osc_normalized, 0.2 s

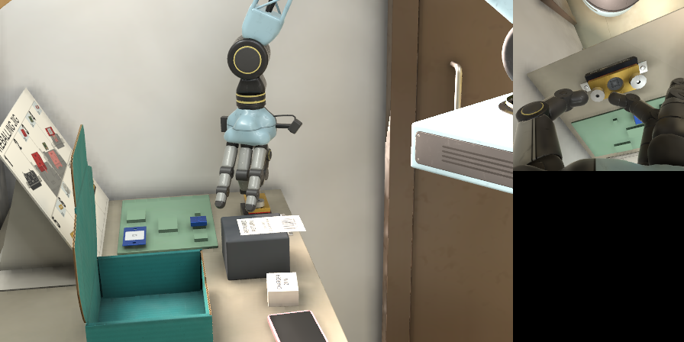R 559 254 54, -1 0 -100, -52 86 0, 32, tips 0 -29 158, 30 121 161, 0 26 160, -30 124 157. Camera -704 1350 642, 72 -62 -31, -66 -75 -3

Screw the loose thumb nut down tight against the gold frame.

[-0.002, 0.001, -0.006, -0.004, -0.002, 0.024, 0.58, 0.000, 0.000, 0.000, 0.000, 0.015, -0.018, 0.000, 0.000, 0.000, 0.000, 0.000, 0.000]
